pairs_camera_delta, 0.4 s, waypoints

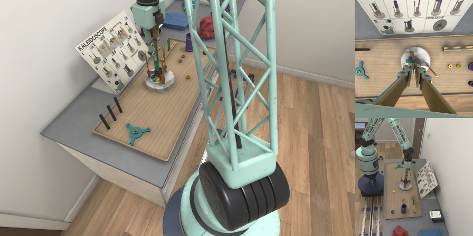R -116 -325 869, 0 57 82, 55 -69 48, 11. Base. Camera 718, 0 -58 -82

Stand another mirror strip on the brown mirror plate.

position x=+2 y=-25 z=-26 rotation rx=+0.0 ry=+1.0 rz=+1.4 | base forward=+0 left=+0 turn_left=+0.0
